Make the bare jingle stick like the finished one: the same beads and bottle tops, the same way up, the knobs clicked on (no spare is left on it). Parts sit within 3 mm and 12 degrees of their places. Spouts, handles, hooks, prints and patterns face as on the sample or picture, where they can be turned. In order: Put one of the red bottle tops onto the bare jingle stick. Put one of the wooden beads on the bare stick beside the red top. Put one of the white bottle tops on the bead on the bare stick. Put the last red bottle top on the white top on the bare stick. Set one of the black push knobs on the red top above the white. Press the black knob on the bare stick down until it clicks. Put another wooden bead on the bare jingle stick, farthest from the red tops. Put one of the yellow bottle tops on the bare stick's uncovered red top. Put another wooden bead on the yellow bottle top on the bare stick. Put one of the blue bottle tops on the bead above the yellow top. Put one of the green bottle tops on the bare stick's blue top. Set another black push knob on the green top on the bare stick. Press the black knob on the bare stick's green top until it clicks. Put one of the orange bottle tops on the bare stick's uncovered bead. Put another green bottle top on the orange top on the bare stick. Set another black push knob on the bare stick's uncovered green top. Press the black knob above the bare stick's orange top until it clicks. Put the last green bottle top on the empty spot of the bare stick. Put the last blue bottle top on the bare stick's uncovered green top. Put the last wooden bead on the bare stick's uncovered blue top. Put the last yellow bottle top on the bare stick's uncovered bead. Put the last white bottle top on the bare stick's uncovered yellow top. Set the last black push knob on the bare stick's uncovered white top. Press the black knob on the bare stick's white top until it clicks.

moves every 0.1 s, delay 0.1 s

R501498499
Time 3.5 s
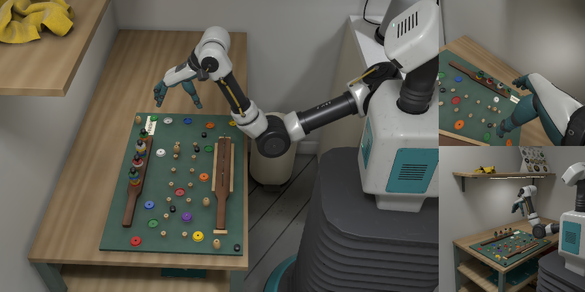C545 R472695487500600500401500511096t515488623i521606624m504606625r487607622l472604602e538709468

Rm500498500
Ri498500500m500481499r500489501l500498501
Ri496500500m500456485r500458494l502476507
Ri495500500m502446462r502437467l506446496
Rm502461457r503451448l507440468
Ri498500500m502484470l505463455
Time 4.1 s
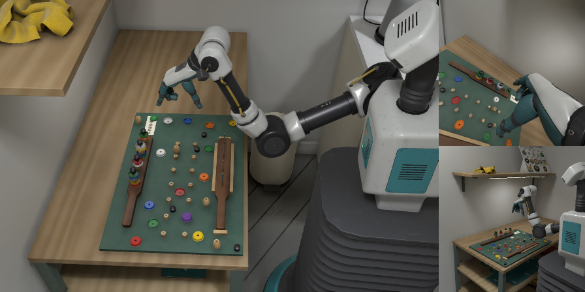C545 R472695487500600500401500511073t515488623i516604624m505548590r489542589l477548596e538709468

Rl501490466
Rm500499494
Rt500501500i500499500m500500496r500501495l500501494
Rt500512501i500489501m500500497
Rt500515501i500487501
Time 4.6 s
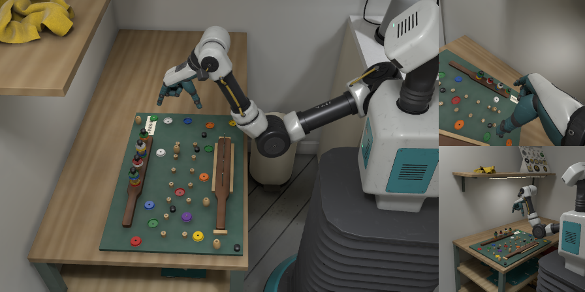C545 R472695487500600500401500511066t515492624i515601625m506544575r490540567l478539560e538709468

Rt500513498i500485494
Rt500511492i500486486
Rt501512484i501487484
Rt501510485i501491489
Rt500506491i500497496
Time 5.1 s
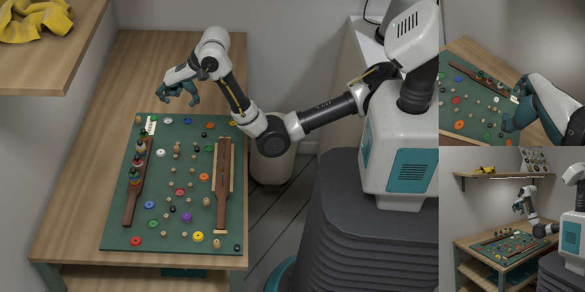C545 R472695487500600500401500511031t517514610i516577608m506544574r490540566l479539560e538709468

Rt500504496i500498499
Rt499500500
Rt500503500i501495499m500500499r500500499l500501499
Rt500502500i500499500m500499500r499500500l500501500
Rm500499500r499500500
Rm500500501r500500501
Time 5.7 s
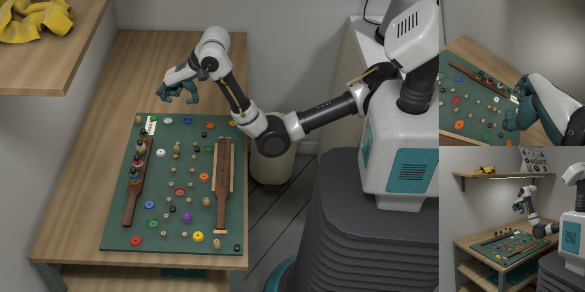C545 R472695487500600500401500511024t516519607i516573607m506543574r489540566l478540560e538709468

Ri500501500r501500500
hold
hold
Rl501499500
R502498498
R502497497
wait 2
R501498499
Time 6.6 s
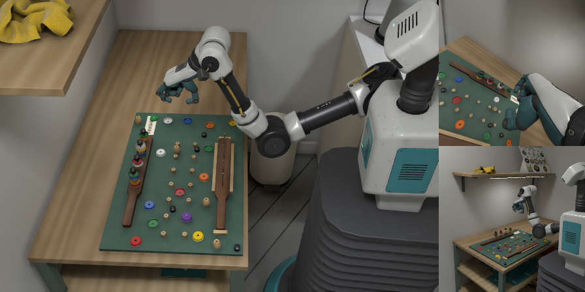C545 R472694486500600500401500511025t516519607i516574607m506544575r491540566l479539560e538709467

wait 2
R501495499
R502488499e501490501
R502480499e503481501
R502472498500500501500e505474501
R502470498e504471502
R501470499e503470502
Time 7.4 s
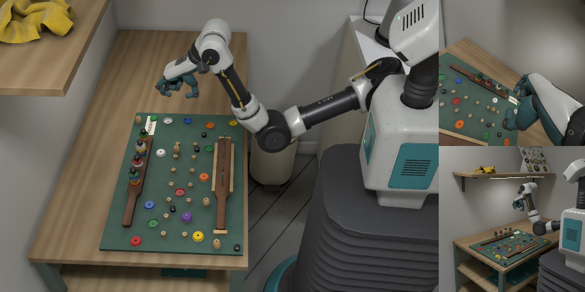C545 R472686486499600500401499511025t516519607i516574607m506544575r491540566l479539560e539699468

R500471499e503470502
R500474499e504472502
R501474499e504473501
R501474499e503473501
R501473499e502473501
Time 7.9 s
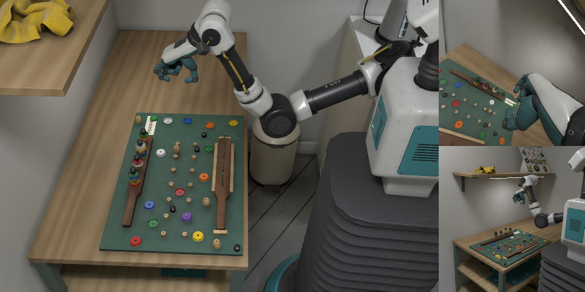C545 R472673486500600500401500511025t516519607i516574607m506544575r491540566l479539560e541686468

R501475499e502475501
R501477499e502476501
R501478499e503477501
R500476499e502475501
R501476499e502475501
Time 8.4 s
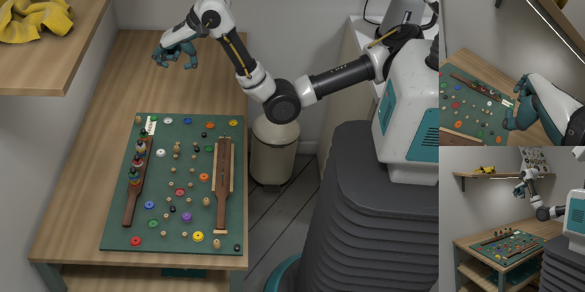C545 R472662486500600500401500511025t516519607i516574607m506544575r491540566l479539560e542674469

R501479498e503478500
R501485498e503483500
hold
hold
hold
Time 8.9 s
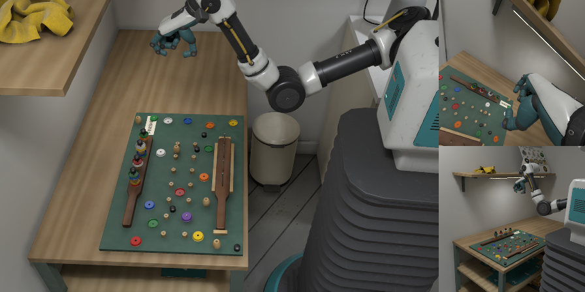C545 R472655486500600500401500511025t516519607i516574607m506544575r491540566l479539560e543667468

hold
hold
hold
B500500502
B500502510
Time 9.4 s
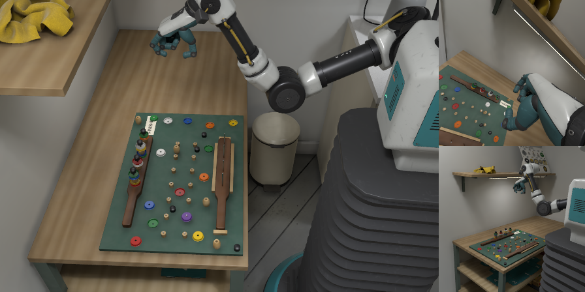C545 R472656486500600500401500511025t516519607i516574607m506544575r491540566l479539560e543668468

B499504523
B499506537
B498507549
B498509559
B498510567
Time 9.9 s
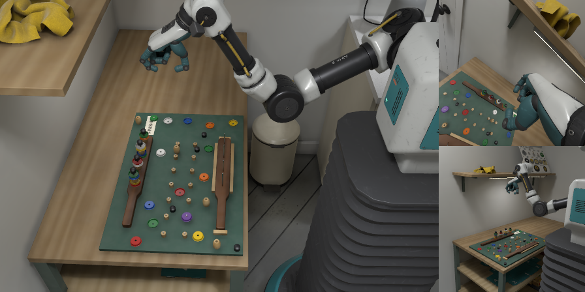C545 R466656462500600500400500497025t516519607i516574607m506544575r491540566l479539560e539667454

B498511574
B497512578
B497513580
B497512579
B497511576
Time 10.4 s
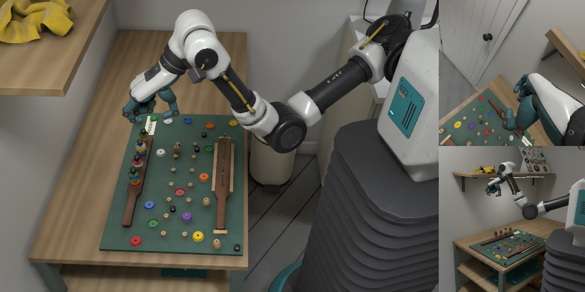C545 R466656414500600500405500469025t516519607i516574607m506544575r491540566l479539560e538667427

B497511571
R501498501500500500500 B498510563
B498508554
B499506543
B499505530
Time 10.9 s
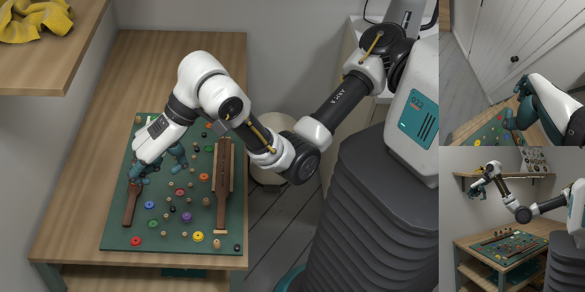C545 R474656378500600500414500450025t516519607i516574607m506544575r491540566l479539560e542667406

B500503517
hold
hold
hold
R502498500
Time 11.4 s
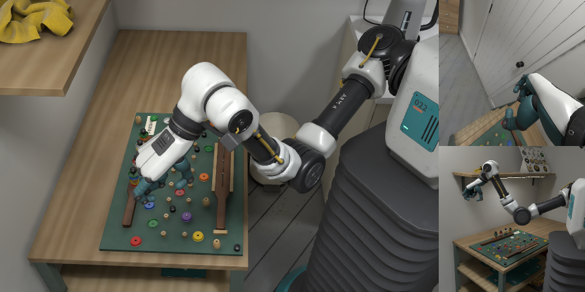C545 R476656373500600500415500447025t516519607i516574607m506544575r491540566l479539560e543667403

hold
hold
hold
hold
hold
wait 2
